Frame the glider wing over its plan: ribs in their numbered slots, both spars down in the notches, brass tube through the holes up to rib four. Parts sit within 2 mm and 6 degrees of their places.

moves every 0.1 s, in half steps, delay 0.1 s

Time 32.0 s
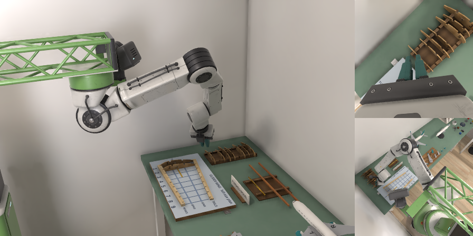C523 R523691623515585550596500472013e514578541

R522496507502482500500e521572433
R520498505500482500500e517576436
R527494508502478500500e514592439
R539488517504466499500e511630434
R553486522506454501500
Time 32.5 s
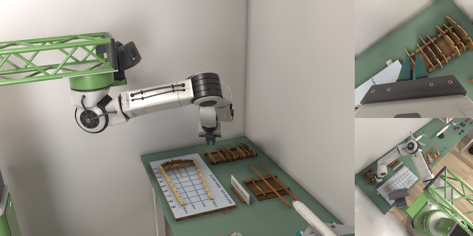C523 R530690626506585552599500488013e519596526

R558502525508450500500e499638496
R554528526510452500500
R535544518508466500500
R515544509504484499500
R502532501
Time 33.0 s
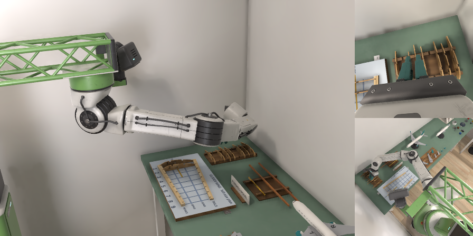C523 R543694631484581556596501527013e519629525

R500514500500498498500
hold
R500498500500500500500
hold
R500508500
R498522500
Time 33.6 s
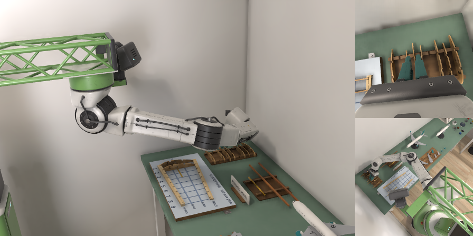C523 R544698631483581556595500530013e518632526

R498528500
R500526500
R500518500
hold
hold
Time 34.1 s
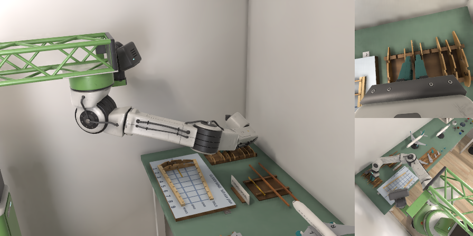C523 R544704632483581556595500530013e517636527

R500500500500500500487
hold
R500498500
hold
hold
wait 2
